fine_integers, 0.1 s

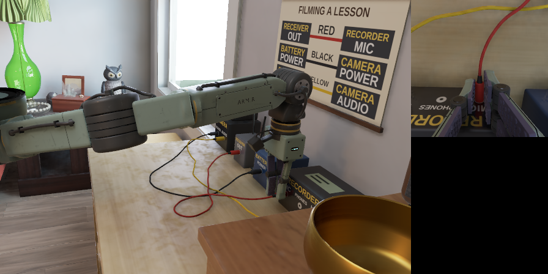R 773 -334 854, 3 0 -100, 16 99 0, 12. Base. Camera 244 -853 1241, 49 80 -35, 86 -51 5
77258,-33432,85448,2531,30985,-14,1164,0,0,0

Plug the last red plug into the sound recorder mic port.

77165,-33470,85348,2531,30985,-14,2184,0,0,0
